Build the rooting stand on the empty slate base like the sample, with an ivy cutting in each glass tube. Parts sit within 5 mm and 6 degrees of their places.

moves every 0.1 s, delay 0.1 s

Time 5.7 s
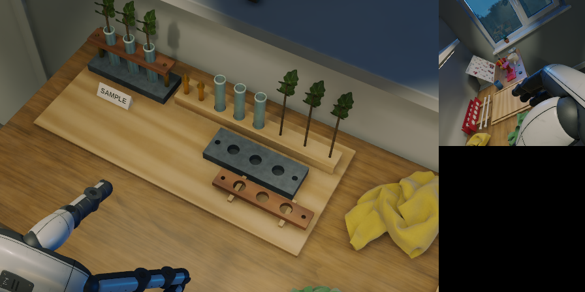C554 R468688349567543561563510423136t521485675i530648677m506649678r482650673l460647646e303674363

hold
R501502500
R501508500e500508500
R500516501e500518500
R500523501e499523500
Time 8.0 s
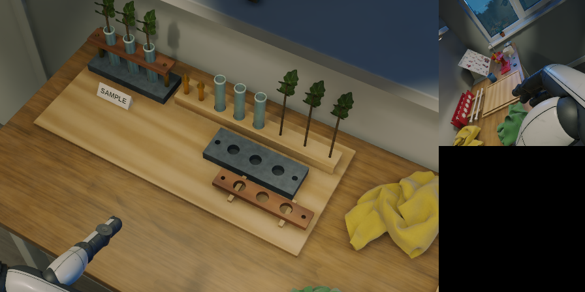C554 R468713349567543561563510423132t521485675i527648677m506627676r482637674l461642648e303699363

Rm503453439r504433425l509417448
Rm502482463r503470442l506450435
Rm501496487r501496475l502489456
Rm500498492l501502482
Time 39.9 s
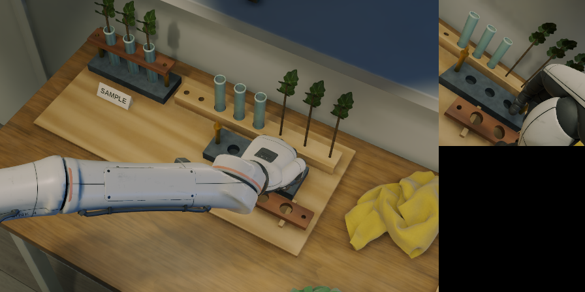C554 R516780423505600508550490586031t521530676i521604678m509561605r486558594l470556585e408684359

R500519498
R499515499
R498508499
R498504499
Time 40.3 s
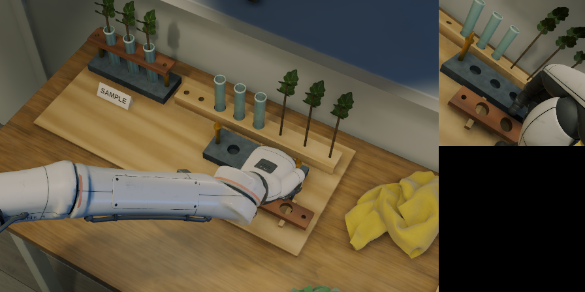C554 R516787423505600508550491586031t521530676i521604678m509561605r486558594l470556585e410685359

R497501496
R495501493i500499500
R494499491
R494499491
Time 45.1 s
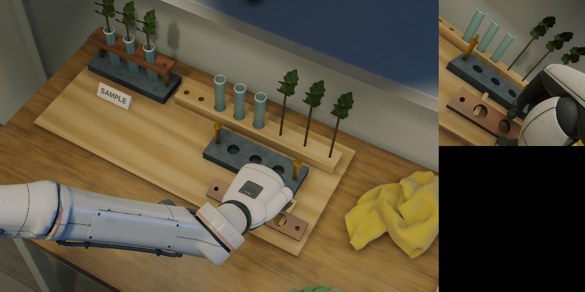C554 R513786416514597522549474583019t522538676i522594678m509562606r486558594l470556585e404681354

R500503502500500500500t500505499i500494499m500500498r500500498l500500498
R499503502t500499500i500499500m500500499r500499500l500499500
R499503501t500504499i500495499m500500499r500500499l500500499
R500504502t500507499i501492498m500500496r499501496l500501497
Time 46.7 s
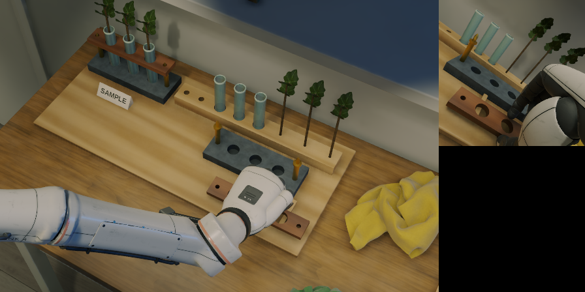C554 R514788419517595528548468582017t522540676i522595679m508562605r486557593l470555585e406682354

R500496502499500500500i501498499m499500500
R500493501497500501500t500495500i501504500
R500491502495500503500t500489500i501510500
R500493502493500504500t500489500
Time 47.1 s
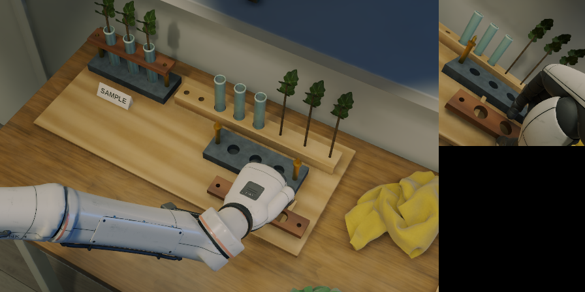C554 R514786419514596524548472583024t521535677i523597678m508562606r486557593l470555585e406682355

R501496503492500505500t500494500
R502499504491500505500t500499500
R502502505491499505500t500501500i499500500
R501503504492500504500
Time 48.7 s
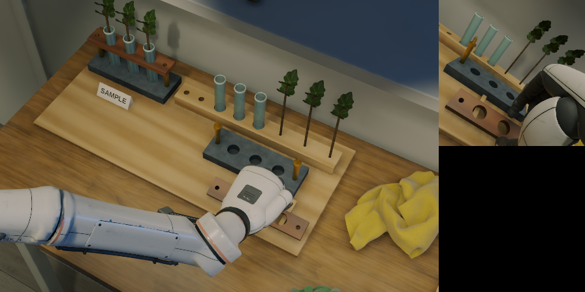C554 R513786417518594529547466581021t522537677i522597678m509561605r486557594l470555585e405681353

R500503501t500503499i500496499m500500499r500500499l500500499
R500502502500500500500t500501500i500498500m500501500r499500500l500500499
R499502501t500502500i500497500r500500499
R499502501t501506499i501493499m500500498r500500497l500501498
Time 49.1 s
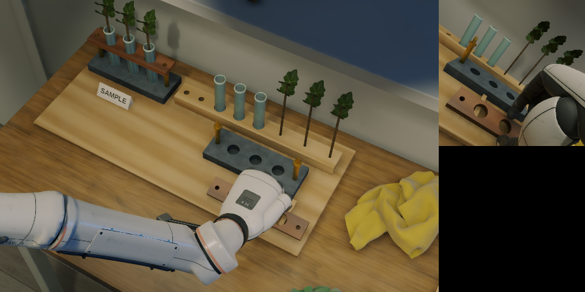C554 R514788417519593530547464581017t521540677i522594678m509562605r486557594l470555584e406682353

R500502502t500499500i500499500m500500499r500500499l500500499
R501500503t500499500m500500501r500500501l500500501
R501500503t499497501
R500498502i499502500
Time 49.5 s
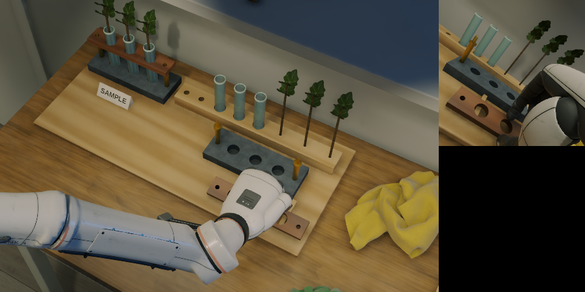C554 R514788418518593530547464581016t521540677i522593678m509562605r486557594l469556584e407682354

R500496501
R499495500i499500500
R499495500
Ri500499500
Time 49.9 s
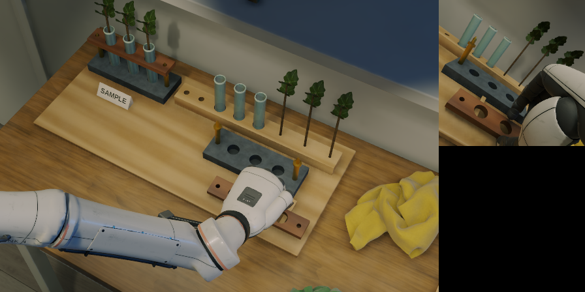C554 R514787418518593530547464581017t521539677i521594678m509562606r486557594l469556585e406682354

hold
hold
R498499499499499501500t500497500i500503500
R497499497497499502500t500496500i500504500
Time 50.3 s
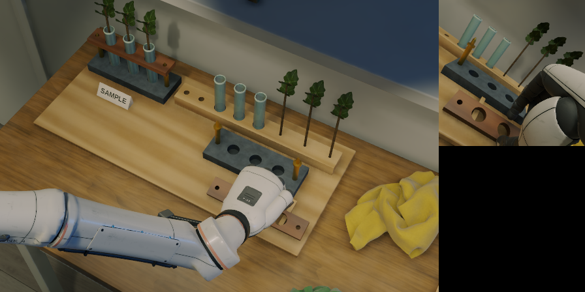C554 R514787418518594530546465581017t521539677i522594678m509562606r486557594l469556585e406682354

R497500496495500503500
R496501496495500503500
R497502497497500502500
R499502499
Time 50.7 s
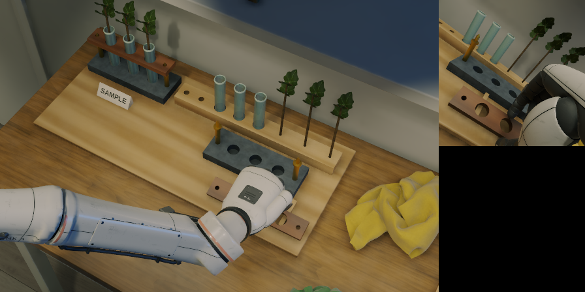C554 R513788416514596524548472583022t521536677i522597678m509562606r486557594l469556585e405682354

R500503501
R500503502
R500503502
hold
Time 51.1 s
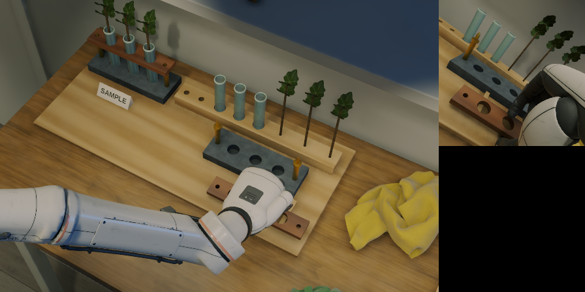C554 R513788417514596524548472583023t521536677i522598678m509562606r486557594l469556585e406682354

Ri499499500
hold
Rt501505500i500497500
R499501500501500499500t500506500i500494500
R500501501502500498500
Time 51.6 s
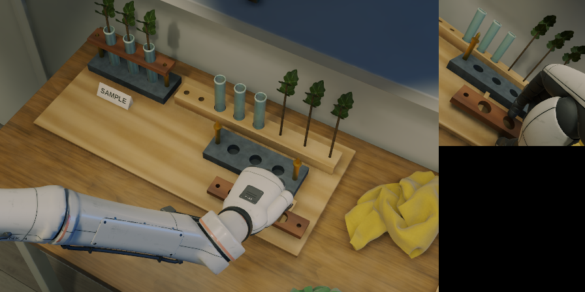C554 R513788417515596525547471583018t521539677i521596678m509562606r486557594l469556585e406682354

R500502502502500498500t500501500i500498500
R500502502502500499500t501505499i501495499m500500498r500500499l501500499
R500501502t501509498i501491498m500499495r500500496l501501496
R500501502t501511497i501490497
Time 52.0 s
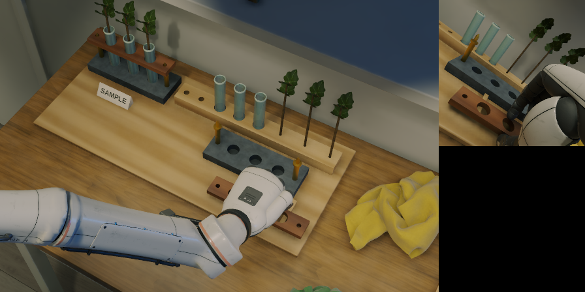C554 R514788418516595528547468582013t521542677i522592678m509562602r486557591l470556582e407683354

Rm500500495r500500496l501501496
Ri501491498m500500495r500500496l501501497
Rr500500496l501501497
Rt500509498m500500496r500501496l500501497
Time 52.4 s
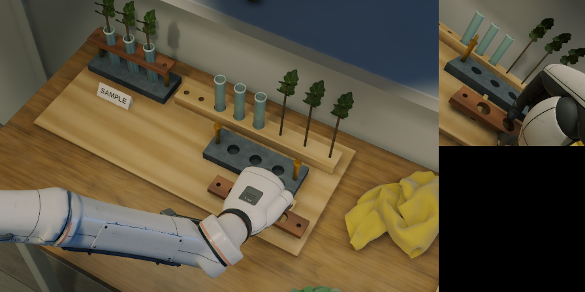C554 R514788418516595528547468582012t522544676i522592678m509562597r486557587l470557578e407683354

Rm500500496r500501496l500500497
R500500502498500501500m500500496r499501496l500501497
R500499502496500502500m500500496r499501496l500501497
R500499503
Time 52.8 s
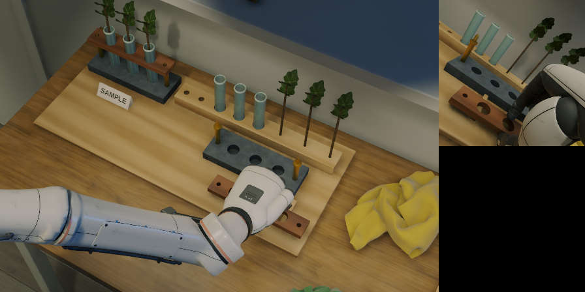C554 R514788419515596525547471583012t522543676i522592678m509562592r486558582l469559574e407683355

R500500503t500508498i501491498m500501497r500502498l500501498
R501500502m500502498r500502498
Rt500507499i501492498
R500500501m500501499r499502499l500500499
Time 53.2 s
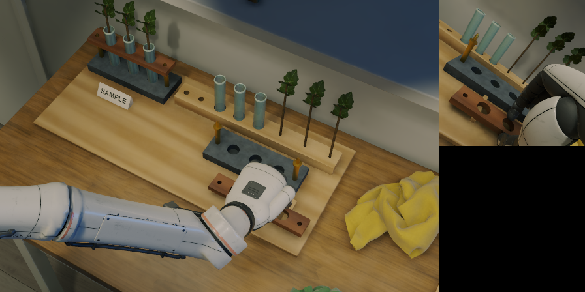C554 R515788420515596525547471583013t522543676i521592678m510563589r486560580l469560573e407683355

hold
Rt500506498i501493498
Rt500505499i501495499m500500501r500500501l501499501
R499500500501500500500t500504499i501497499
R498499499504500498500t500501500i500499500r500499500l500500501
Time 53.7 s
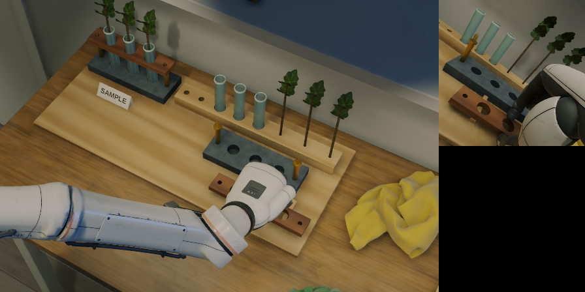C554 R515788420515596525547471583014t522542677i521592678m510564589r485561580l469559573e407683355

R498498499506500496500t500499500i500501500m500500499r500500499l500501499
R499497499i500501500m500500499
R499497499499500501500t500497500i500502500
R500496502494500504500t500493500i500506500m500501504r500498503l501497503
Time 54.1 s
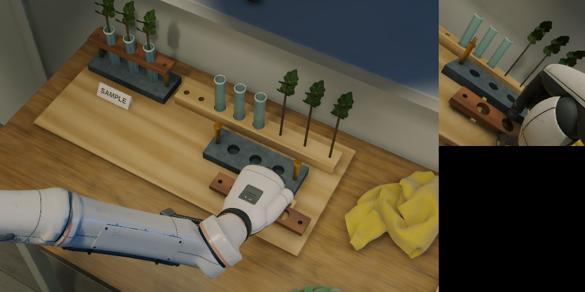C554 R515788420517594529547466582016t521541677i522593678m510564589r486561580l468560572e407683354

R502496505490500506500t500490500i500509500m500499508r500497509l501498503
R502498506489500506500i500507500m499499508l501499506
R503500505490500505500m499500509r500499505l501499504
R502501504491500504500m499500508r500500503l502497505
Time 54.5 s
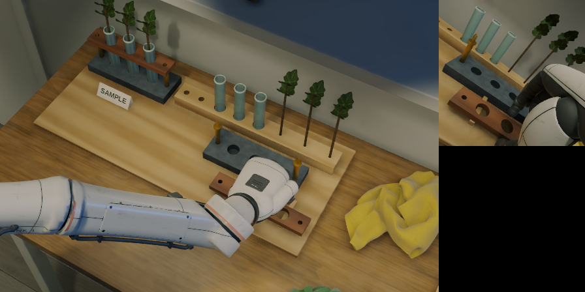C554 R515787421509598517549481585029t521532677i522601678m509563597r486558588l469558577e408684357

R501502503493500504500m500500503r500500503l501497505
R499501501496500502500m500500503
R499499500m500500502r500500503
Rr500500503l500501502
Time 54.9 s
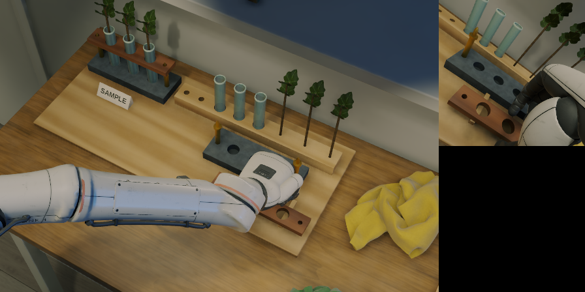C554 R516788421505600508549491587030t521531677i522602678m509563603r486558591l470554582e410685359

Rm500499502
hold
R499501500500502499500l501500501
R499503500500504499500
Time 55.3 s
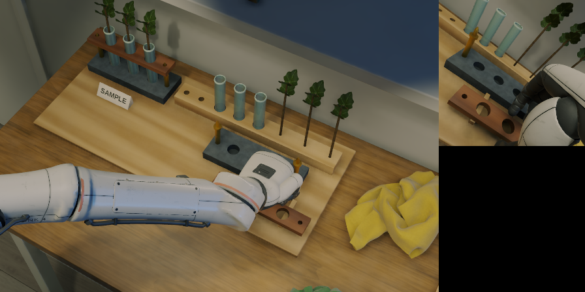C554 R516788422505600508550491586029t521531677i522602678m509562605r486558594l469555584e410685359

R499503500
R499502500
hold
hold
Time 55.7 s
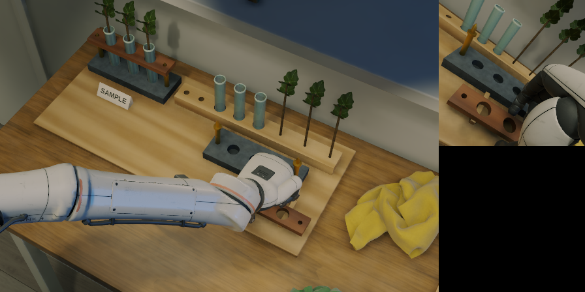C554 R516790422506600508552490585029t521531677i522602678m509562605r486558594l470555585e409685359

R499500500
Rt500505500i500495500
hold
Rt500505500
Rt500505500i499495500
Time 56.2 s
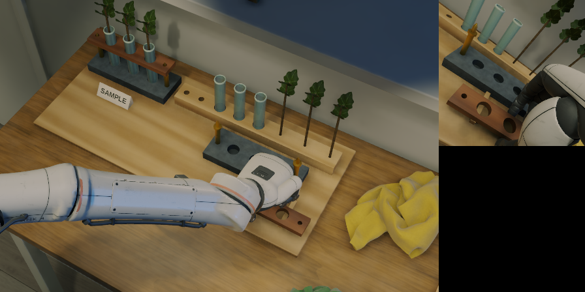C554 R516790422506600508552490585023t521535677i522598678m509561605r486558594l470555585e409685359

Ri499495500
R499500500t500501500i499500500
Rt501506498i501493498m500500499r500500498l500501499
Rt501513497i502486497m500500496r500500496l500501497
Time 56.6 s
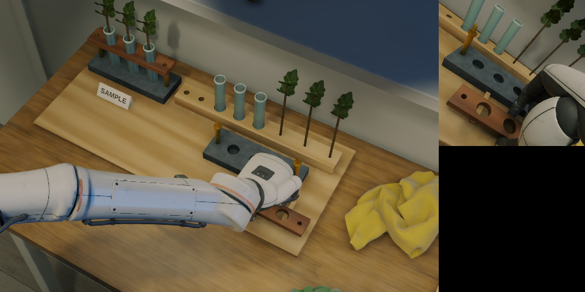C554 R516790422506600508552490585021t521537677i521596678m509562605r486558593l470555584e409685359

Rt502519495i503481495m500500495r500500496l501501496
Rm500500495r500500496l501501496
Rt501520495i502482495m500500495r500500496l501501496
Rm500500496r500500496
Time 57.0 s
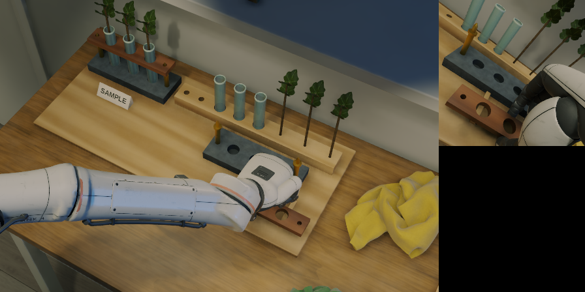C554 R516790422506600508552490585019t521537676i522595678m509562599r486558588l470557579e409685359

Rm500500496r500501496l500501497
Rm500500496r500501496l500501497
hold
R499497500m500500496r500501496l500501497
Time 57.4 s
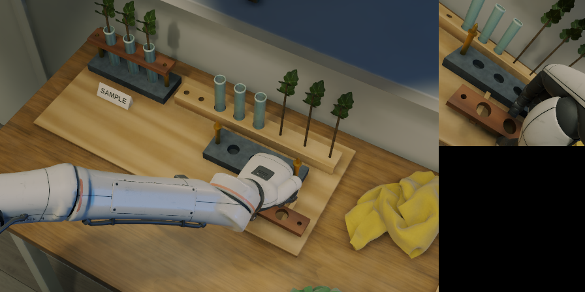C554 R516790422506600508552490585019t521537676i521595678m509562594r486558584l470558576e409685359

R499493500
R499486500m500501497r499501497l500501497
R499479501
R498472506m500502498r499502498
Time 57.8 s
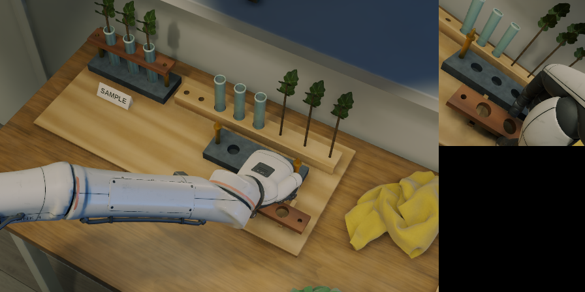C554 R516785422506600508552490585020t521537676i521595678m509563590r486559580l469559572e408684359

R497468514
R496466523
R496468530
R497471535500499500500
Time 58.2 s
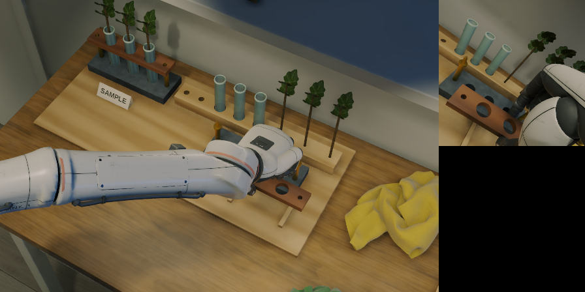C554 R515771431506600508552490585021t521537676i521595678m509564589r485561579l469559572e404682361

R498477536
R500486532500499500500
R501493527
R501499519
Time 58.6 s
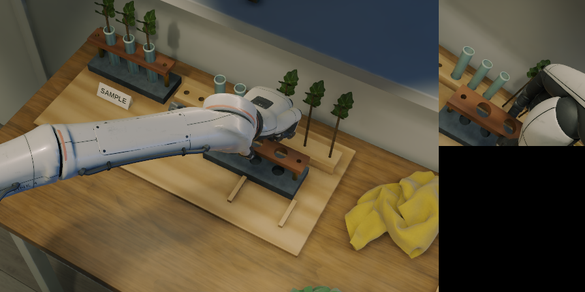C554 R515765446505600507551491585021t521537676i521595678m509564589r485561579l469559572e407685366

R500503510
R499503504
R499501501
hold
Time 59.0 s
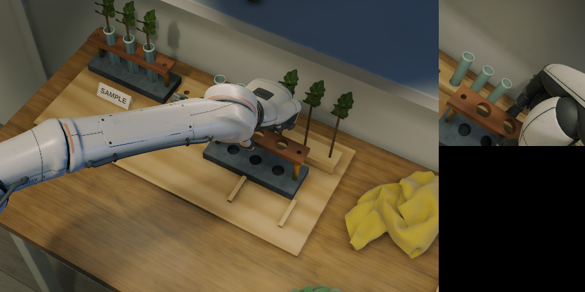C554 R515766449505600508551491585021t521537676i521595678m509564589r485561579l469559572e408686367

R499499499
hold
R499500499
R499503499
R499505499
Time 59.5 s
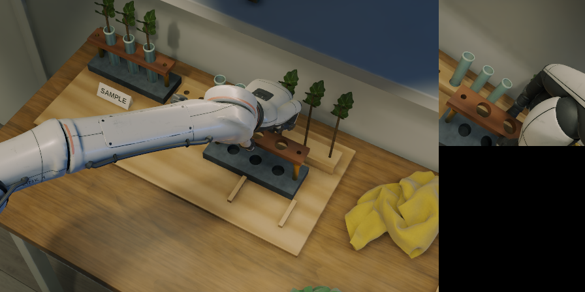C554 R515767449505600508551491585021t521537676i521595678m509564589r485561579l469559572e408686367

R499506499
R499506499
R499507499
R499507499499499500500
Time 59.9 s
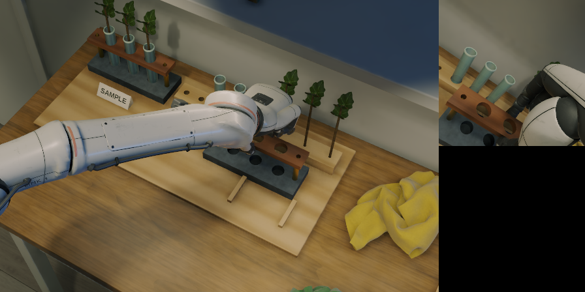C554 R515771449505600508551491586021t521537676i521595678m509564589r485561579l469559572e409686368

R499506500
R499504500500500500500
hold
hold
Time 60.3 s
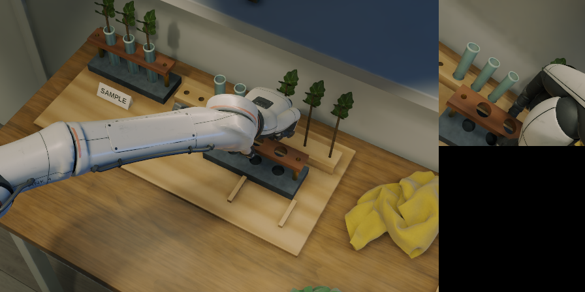C554 R515773449505600507551491586021t521537676i521595678m509564589r485561579l469559572e409687368

hold
Rt501515497i502487497
R499498499t500505499i500495499
Rt500499500i500501500
Rt500499500i500501500
Rt500498500i500502500
Rt500498500i500502500
Rt500496500i500504500
Rm500500501r500500501l500500501
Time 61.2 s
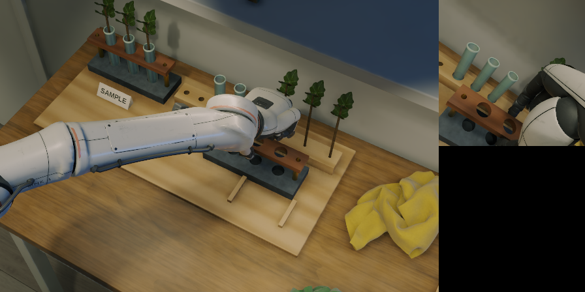C554 R515772449505600507551491586028t521533677i521600678m509564589r485561579l469559572e409687368

Rm500499507r501496504l500499502
R498498500m500497510r501497509l500497508
R498493499m500498511r501499506l500498505
R497488499t500503500i500497500m500500510r500500510l502498510
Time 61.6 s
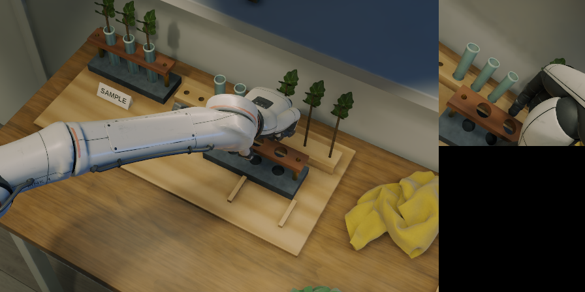C554 R515771449505600507551491586028t521531677i521601678m509561600r487558587l468557578e409687368

R495484498t501505499i501495499r499500506l502499506
R489482499t500501500i500499500r499499506l501499505
R482476500t500502500i500498500r500500502
R475472501t501507499i501492499m500500498r500500498l500500498
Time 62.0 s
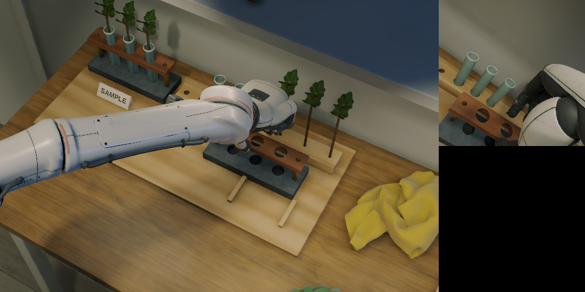C554 R510762448505600507551491586024t521535676i521599678m509562605r486557594l470555584e404684366

R470469504t500501500i500499500m499500501r500501500l501500500
R468471506r500500501
R473477507i499504501
R479484507501501501500l500500501
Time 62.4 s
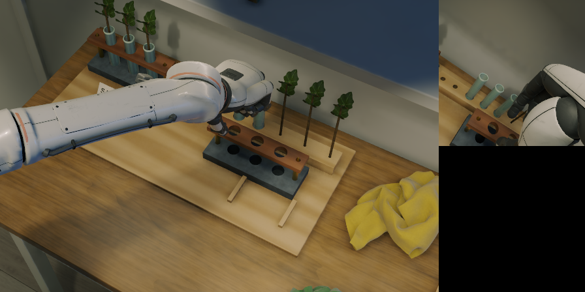C554 R499752451506600507551491586023t521536676i522598678m509562606r486557594l470555584e394678363

R485490506502504501500
R489493504504508501500
R489493504506511500500
R489494504508512500500
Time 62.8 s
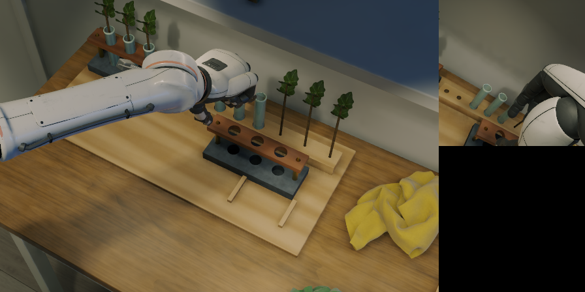C554 R493748454506599513560486579023t521535676i522598678m508562606r486557594l470555585e387676360

R488495504509514500500
R489496504509515500500
R490497504508515499500
R491498505508515499500
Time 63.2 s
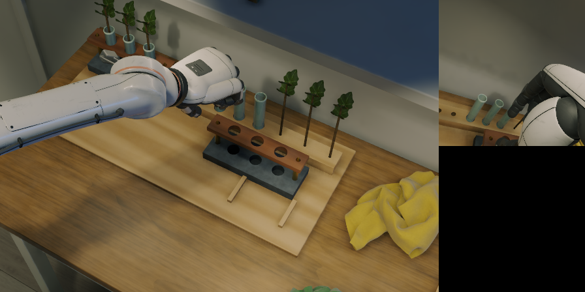C554 R489747457511596525577476558023t521535676i522598678m508562606r486557594l470555585e379673356

R493498504508514500500
R494499503507512500500
R494499503506510500500
R495500503505509500500
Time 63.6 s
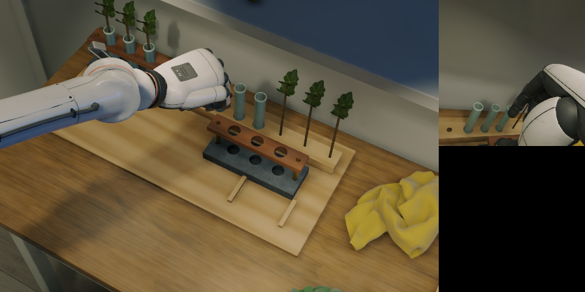C554 R487746459516593532585471543023t521535676i522598678m508562606r486557594l470555585e374672354

R496499503505509500500
R496500503505509500500
R495500503505509500500
R496501503505510500500
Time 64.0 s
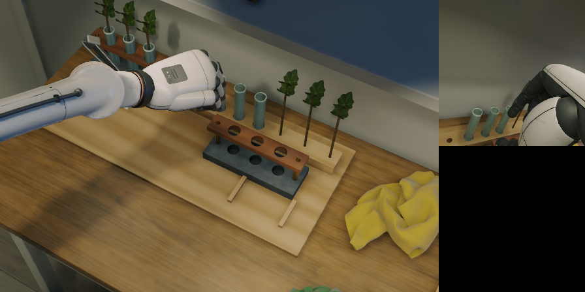C554 R485746460520591537590468529023t521535676i522598678m508562606r486557594l470555585e372672353

R496500504505510500500
R496500504506511500500
R495501504508513499500
R495502506509515499500
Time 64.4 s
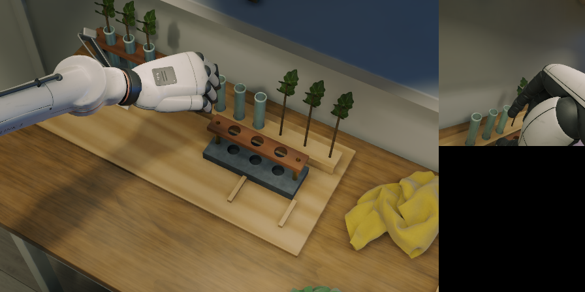C554 R483747462527587542593466510023t521535676i522598678m508562606r486557594l470555585e371672353

R495502507509516500500
R495503507509516500500
R496503506509515500500
R496504506509515500500
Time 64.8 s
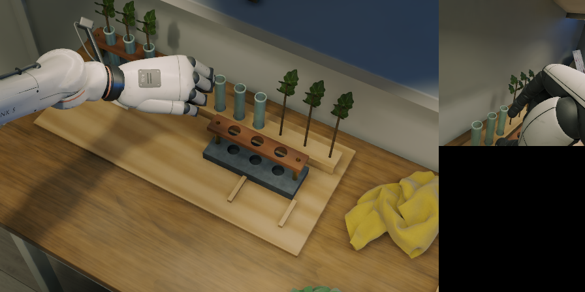C554 R482748466539579546592466479023t521535676i522598678m508562606r486557594l470555585e373673358

R496504506509515500500
R496504507509516499500i501500500
R497505507508516500500
R498506508508515500500
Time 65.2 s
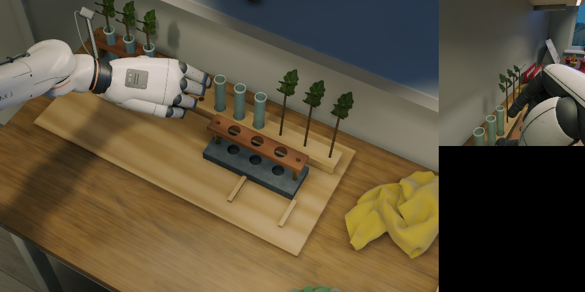C554 R481749469551573546584471454023t521535676i523598678m508562606r486557594l470555585e375675366

R499506508509515500500i499500500
R499506507509515500500
R498506507509515500500
R499506508509515500500
